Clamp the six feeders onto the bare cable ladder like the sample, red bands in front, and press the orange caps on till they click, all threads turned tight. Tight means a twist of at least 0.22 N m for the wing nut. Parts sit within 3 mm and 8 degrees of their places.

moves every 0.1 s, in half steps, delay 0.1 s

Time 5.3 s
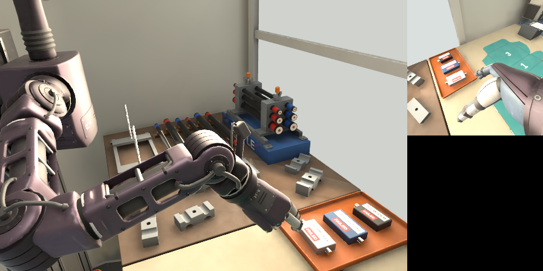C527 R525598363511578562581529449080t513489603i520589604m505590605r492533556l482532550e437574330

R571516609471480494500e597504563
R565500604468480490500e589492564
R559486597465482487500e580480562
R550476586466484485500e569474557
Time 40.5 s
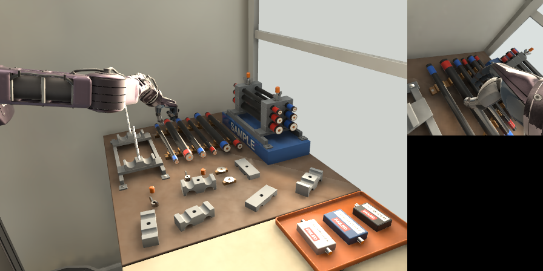C527 R459612507501599512575491566035t513516605i520563606m506563605r492534556l482533550e438555420

R521516486495538489500
R518518484495538489500
R515514485495534491500
R511510488498526492500
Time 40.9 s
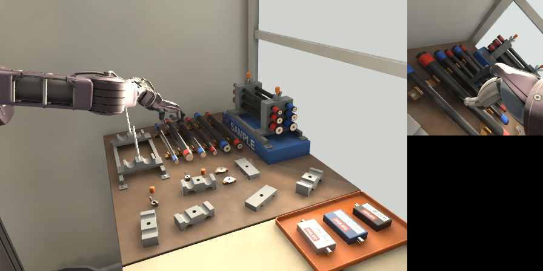C527 R464615505509599509587487548035t513516605i520563606m506563605r492534556l482533550e436558424

R507506494499516496500
R501504498
hold
hold
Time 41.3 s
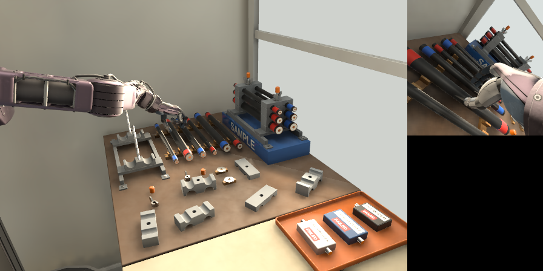C527 R466617503514599506593484533035t513516605i520563606m506563605r492534556l482533550e435560426

R498518499498500499500
R497536497
R497548497
R498544499e490520509
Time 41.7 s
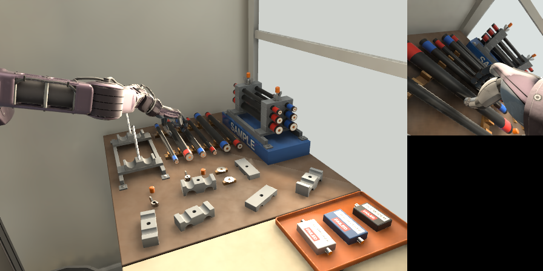C527 R466622502515599505593484533035t513516605i520563606m506563605r492534556l482533550e434561427

R498528501
hold
hold
Rt500506500i500494500m500495500
hold
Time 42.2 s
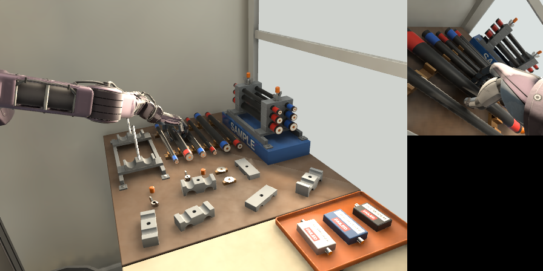C527 R466627502515599505593484533035t513516605i520563606m506563605r492534556l482533550e433564428

Rt500506500i500494500m500494500
Rt500503500i500494500m500494500
Rt500500499i500499500m500494500
Rt500508498i500496499m500497499r500500499l501500499
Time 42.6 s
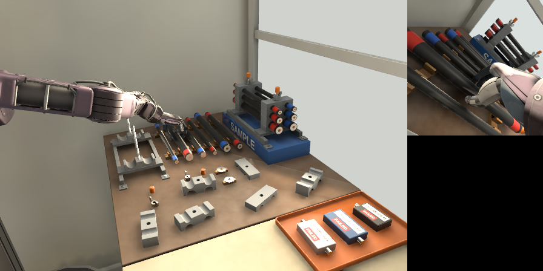C527 R466627502515599505593484533025t513520605i520558606m506558606r492534556l482533550e433564428

Rt501518495i499493498m499495497r500500497l501500498
Rt502524493i499490497m499492496
Rt502522493m499491496l500500498
Ri499489497m500490496r500500498l500500498
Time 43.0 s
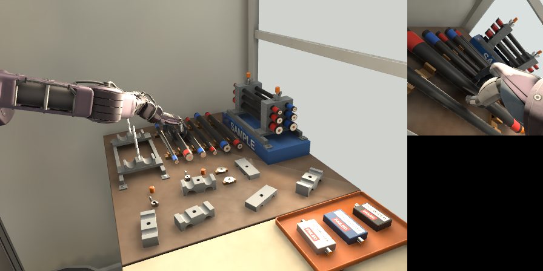C527 R466627502515599505593484533022t513522604i520557606m505557605r492534553l483533548e433564428

Rr500500498
Rr500500498l501500498
hold
Rr500500498l500500498
R496488501
R496470499
R490444495499500502500r500501498l500501499
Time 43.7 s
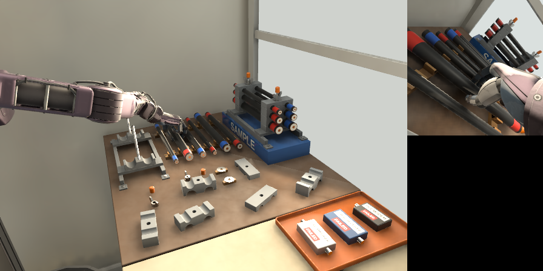C527 R466626502515599505593484533022t513522604i520556606m506557605r492534550l482533545e433564427

R480418489
R465404481498500507500e528440473
R452398472496500509500e530416473
R440402465495500512500r499501499l500501499e527390478
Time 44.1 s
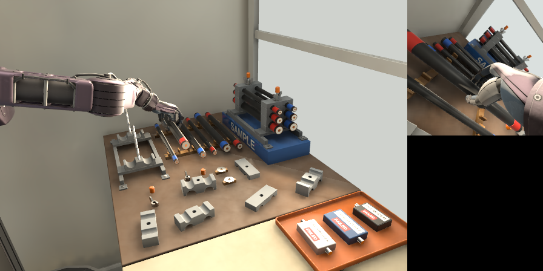C527 R463613500513599504593486533022t513522604i520556606m506557605r492535548l482534544e437557423

R433406461494500514500e520376482
R427414457494500516500
R422422452492500517500e499376482
R416434447493500519500e488368487
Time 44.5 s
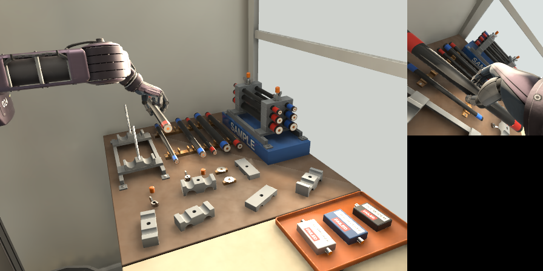C527 R451595493505600501594495534022t513522604i520557606m506557605r491535547l482535543e441536419

R409444443491500519500e478366490
R409474445493500521500e476402490
R419514451493500519500e480440504
R444558464494502514500e494494516
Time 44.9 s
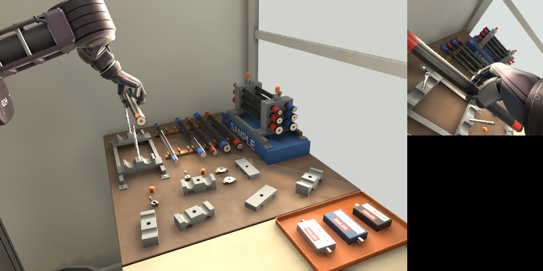C527 R434585482493600497594507534022t513522604i520557606m506557605r491535547l482535543e438513416

R470592484e508546527
R491608496499500502500t503521493i498488496r500501500e513574530
R499610502e512582526
R498594501e508572521
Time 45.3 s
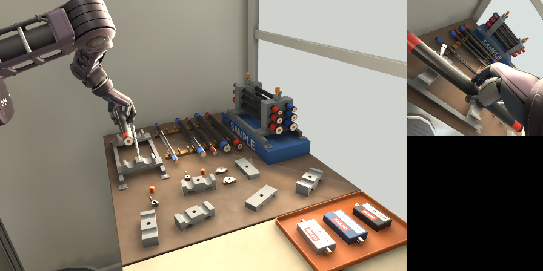C527 R427600477487599495593514533022t513522604i520557606m506557605r491536547l482535543e438518420

R498568501e503556516
R496540501e501532510
R496518501
hold
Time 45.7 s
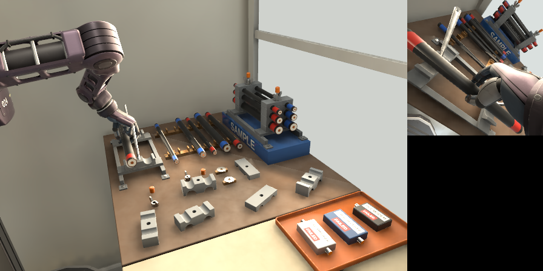C527 R426615477487599495593514534022t513522604i520556605m506557605r491536547l482535543e439530423

hold
hold
R498506501
R496516501502500499500
